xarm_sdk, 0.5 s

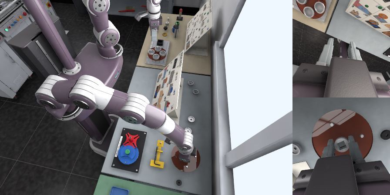R 614 -116 856, 22 3 -98, 11 -99 -1, 35. L 229 402 1131, 0 -1 -100, 45 -89 0, 38. Base. Camera 520 -375 1737, -23 50 -84, 93 38 -3
right.set_servo_cartesian([613.8, -116.2, 856.4, -179.6, -12.5, 6.0])
right.set_gripper_position(319)
left.set_servo_cartesian([229.3, 401.5, 1130.8, 179.7, 0.1, 26.6])
left.set_gripper_position(342)
base.move(0.0, 0.0, 0.0)

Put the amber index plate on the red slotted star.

right.set_servo_cartesian([511.6, -134.5, 906.1, -179.7, -10.4, 7.1])
right.set_gripper_position(0)
left.set_servo_cartesian([228.5, 401.6, 1130.9, 179.6, 0.1, 26.6])
